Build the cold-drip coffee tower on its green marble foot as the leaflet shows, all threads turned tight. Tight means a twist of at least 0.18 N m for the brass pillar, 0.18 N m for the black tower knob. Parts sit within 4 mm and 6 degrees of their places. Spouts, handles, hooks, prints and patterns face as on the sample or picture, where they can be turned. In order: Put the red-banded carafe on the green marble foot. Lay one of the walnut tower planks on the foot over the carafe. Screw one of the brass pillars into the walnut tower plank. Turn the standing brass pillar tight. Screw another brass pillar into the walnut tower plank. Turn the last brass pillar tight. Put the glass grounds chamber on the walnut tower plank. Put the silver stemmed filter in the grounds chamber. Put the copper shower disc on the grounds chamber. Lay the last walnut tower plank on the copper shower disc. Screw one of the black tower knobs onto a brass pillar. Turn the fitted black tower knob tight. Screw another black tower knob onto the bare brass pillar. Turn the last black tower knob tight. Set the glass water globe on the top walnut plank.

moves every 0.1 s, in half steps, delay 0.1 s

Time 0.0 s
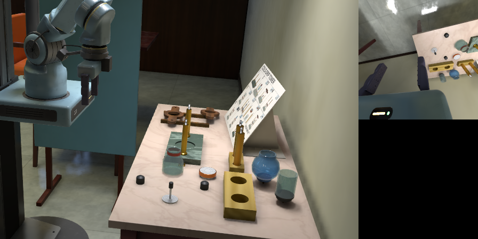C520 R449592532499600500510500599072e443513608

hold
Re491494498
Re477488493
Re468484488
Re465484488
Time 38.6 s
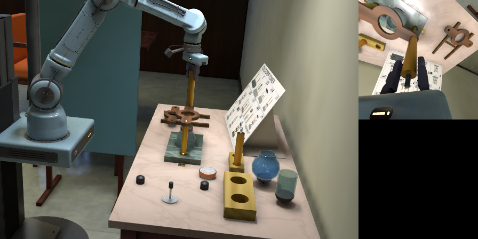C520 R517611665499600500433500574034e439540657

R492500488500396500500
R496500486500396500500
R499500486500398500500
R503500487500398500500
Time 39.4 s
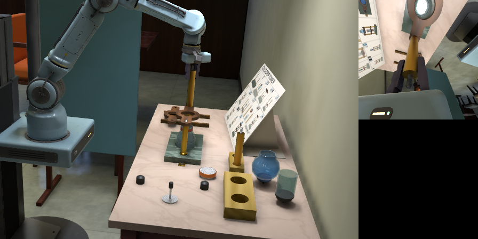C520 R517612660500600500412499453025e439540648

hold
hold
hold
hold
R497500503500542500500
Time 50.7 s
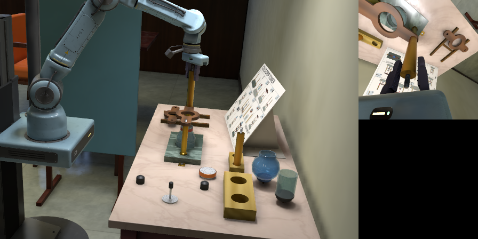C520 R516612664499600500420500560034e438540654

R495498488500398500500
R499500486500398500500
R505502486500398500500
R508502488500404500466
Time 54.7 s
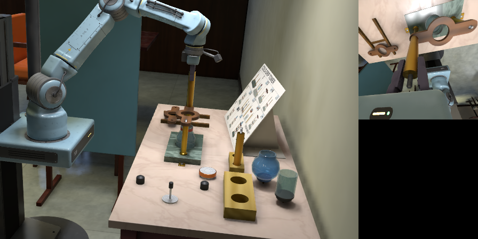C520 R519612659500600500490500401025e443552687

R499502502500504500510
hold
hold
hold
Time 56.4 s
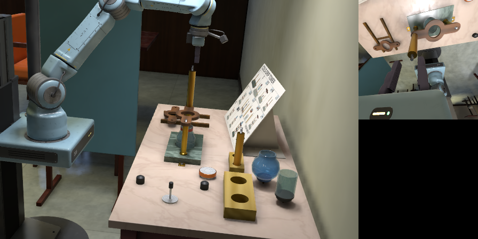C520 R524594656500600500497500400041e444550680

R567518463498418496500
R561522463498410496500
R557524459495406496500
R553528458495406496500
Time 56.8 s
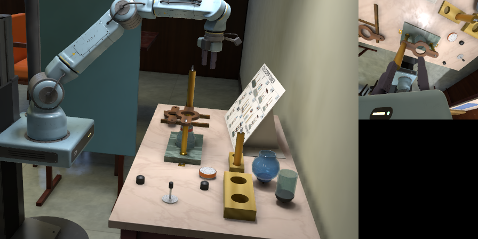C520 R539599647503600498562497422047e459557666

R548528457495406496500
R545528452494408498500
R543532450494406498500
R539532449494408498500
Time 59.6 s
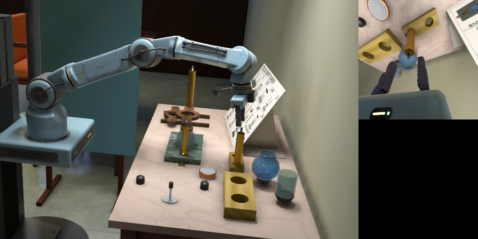C520 R562631609512599496533500594047e477583632

R500502500
R501512498
R503524497
R504540493
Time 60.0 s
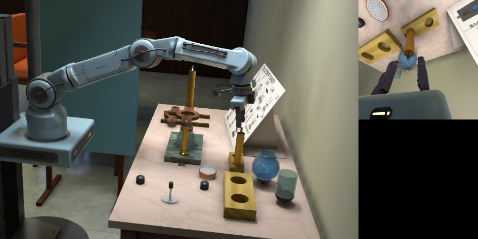C520 R562633609512599496533500595047e477583632

R505552491
R505554491502500501500
R504544493
R501532493
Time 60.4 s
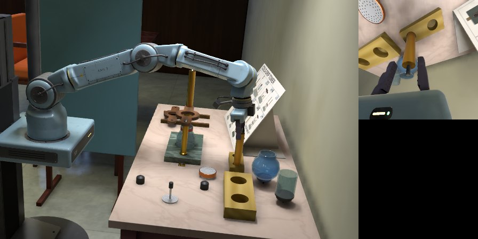C520 R563644607511599496533500595047e479587631

R500522494
R501512496
hold
hold
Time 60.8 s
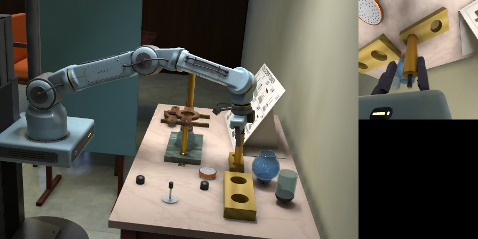C520 R563648606511599496533500595047e480589630

R499500502499500502484
hold
R500502500
hold
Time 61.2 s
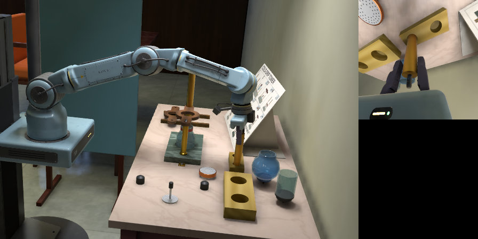C520 R563648606510599496533500595031e480589631

R501500498500500500484
R500500500
hold
hold
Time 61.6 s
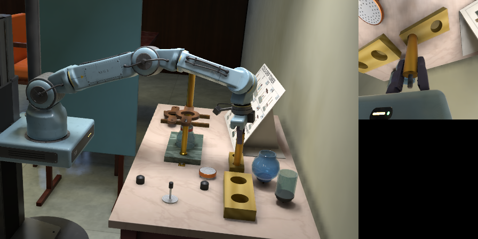C520 R563648606511599496533500595025e480589631

R500500500
hold
hold
R500490500
R500476500
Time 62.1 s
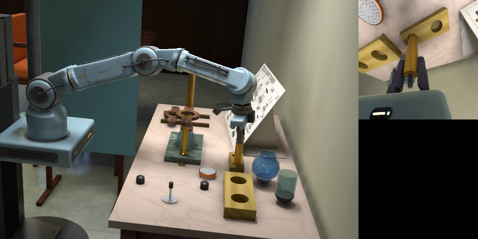C520 R563648606510599496533500595025e480589630

R500464500
R497456500
R493452502500494500500
R486444504500486500500
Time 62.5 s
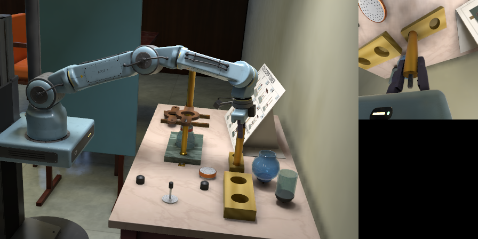C520 R563640606510599496532500595025e479587630

R469440508497460503500
R453440512498436506500
R446444514498420506500
R443450514498412506500
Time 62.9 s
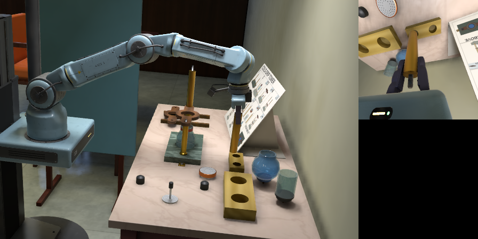C520 R557629607509600498505502600024e474577631

R443454514499410507500
R441456515500412506500
R441458515502412504500
R439458515503410503500
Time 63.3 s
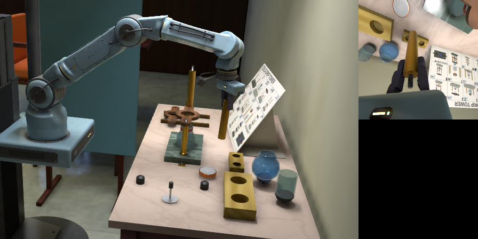C520 R545619611504600502443501582024e463563630

R440460514504410501500
R439460515504410501500
R437460517504410498500
R439464515507414498500
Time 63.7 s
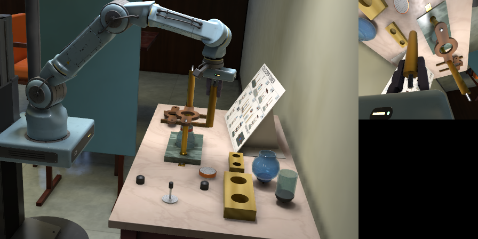C520 R531610614500600507404498528024e452552627

R434466514507420498500
R436470516507432498500
R446480514504456498500
R461494508503480500500
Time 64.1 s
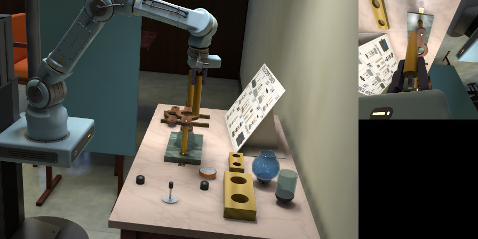C520 R518603618496599511405500470024e440543626

R479510506502492501500
R493518502500498500500
R500520500
R501514498
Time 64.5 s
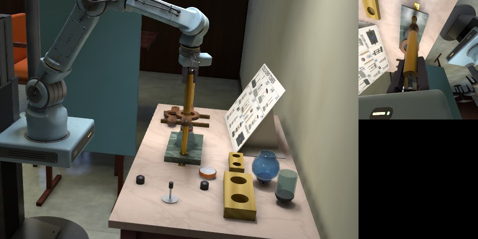C520 R512605619495599511408500460025e435541627

R501508498
R500504500
hold
R500500500
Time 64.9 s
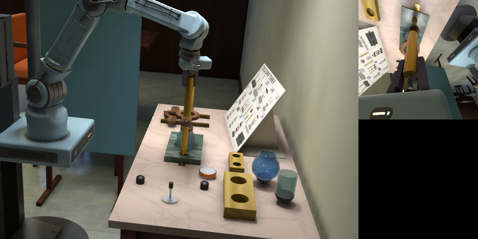C520 R512607619495599511408500461025e435541626

hold
hold
R500500500
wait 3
R500506500499500502500
R499512502
R500514503
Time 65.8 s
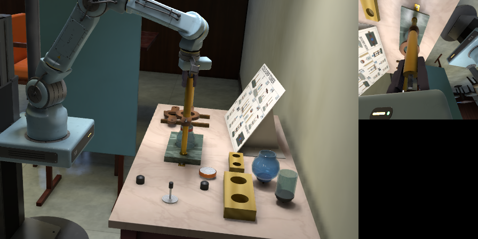C520 R512608619495599511408500461025e436541626

R500512500
R500512500
R500512500
hold
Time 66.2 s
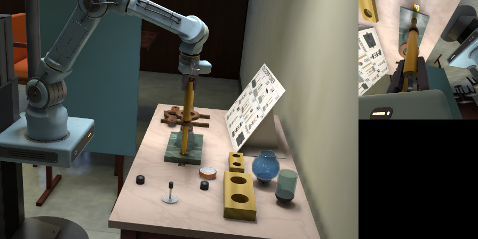C520 R512611619495599511408499461025e436541626

hold
R500502506500542500500
R501502508500582500500
R501502511500598500500
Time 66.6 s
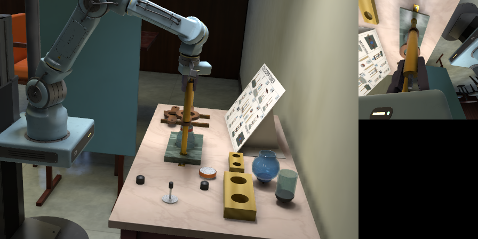C520 R512611620496599511404499472025e436541627

R504502511502598501500
R506502511502600501500
R508502509502598501500
R509502505502594501500
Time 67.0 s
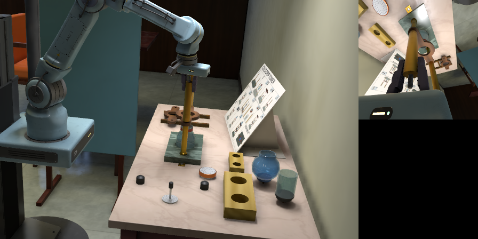C520 R513611622506599510415500552024e433538634

R510502504502594501500e504496532
R510502504502594501500
R511502502502596501500
R511502499502594501500
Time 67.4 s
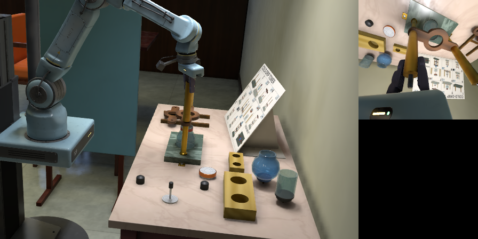C520 R515611623510599504461500592024e433537639

R511502496502596501500
R510502495502596501500
R509502492502598501500
R508502491503602500500
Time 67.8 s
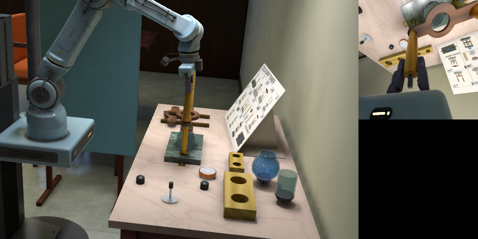C520 R517611622511599496531500595024e436538645

R506502490503604500500
R505502488503608500500
R501502487501610498500
R499502486501614498500
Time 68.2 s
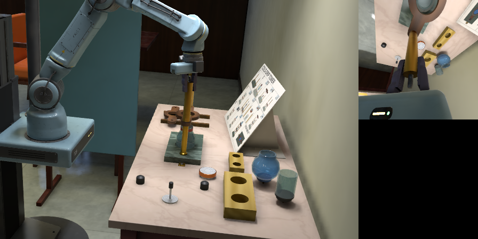C520 R518611620504599489593501537024e442542651

R496502486501616498500
R493504486500618500500
R491504489500622500500
R488504492500620500500
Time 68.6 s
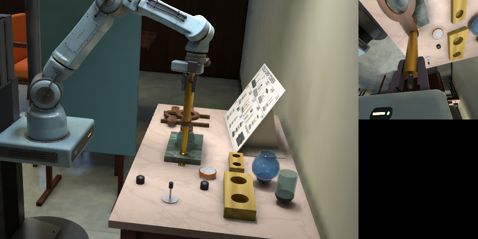C520 R518611618495599489593501463024e447545655

R487504494500616500500
R486504498500618500500
R486504501500614500500
R490504502500590500510
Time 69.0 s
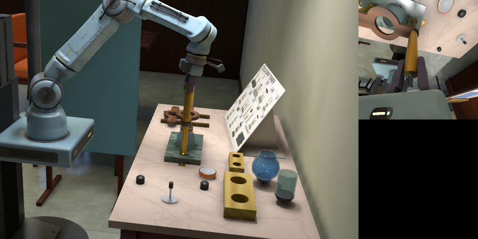C520 R515611616488599496529500404024e451549659

R493504502500546500509
R497504503500514500500
hold
R503500500500482500500
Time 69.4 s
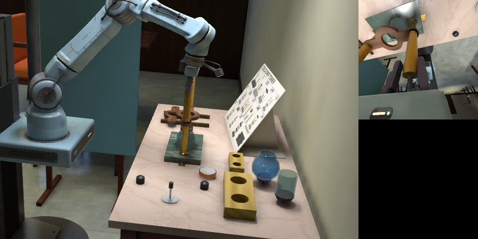C520 R514612616488599501488500401034e453551661

R510500495501436498500
R515498495500396497500
R515498498501382496500
R516500506503380497500
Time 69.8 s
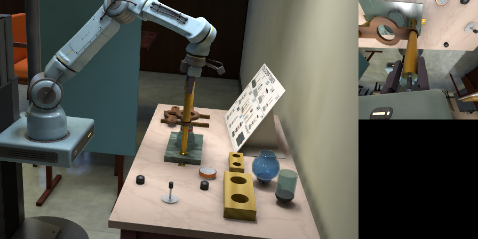C520 R516612616489599496529500404034e451549658

R513500509501382498500
R511500512501382498500
R508498515503382500500
R505500515503384500500
